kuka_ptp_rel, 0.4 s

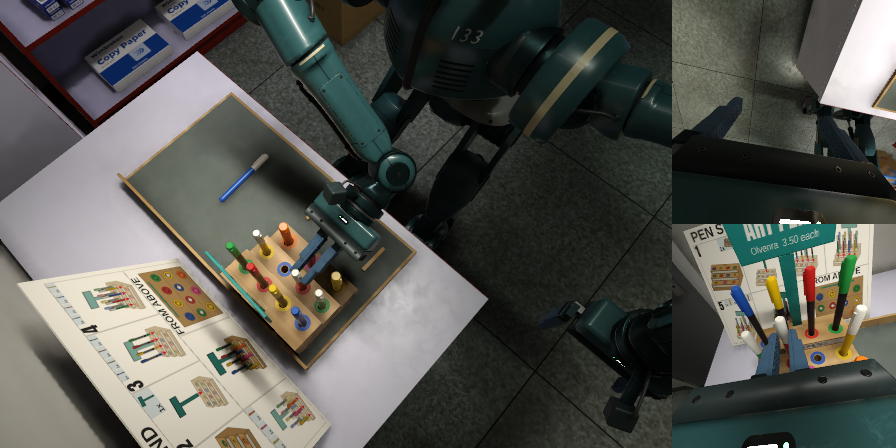R joints 120 -13 -121 96 -129 78 -56, 522 105 155, 92 -1 -38, -1 -100 1, 13. L joints 15 110 -6 106 111 -94 13, 337 473 188, 0 0 -100, 0 -100 0, 110. Torso joints 307. Base. Camera 598 267 824, -24 -25 -94, -70 72 -2

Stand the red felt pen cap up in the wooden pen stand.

R: PTP_REL {A1 -2.10, A2 0.42, A3 0.67, A4 -0.13, A5 -1.76, A6 1.36, A7 -0.46}
R: GRIP(0.0)
L: PTP_REL {A1 -0.07, A2 0.06, A3 0.14, A4 -0.07, A5 0.08, A6 -0.08, A7 -0.03}
SET_torso({t1 -0.8})
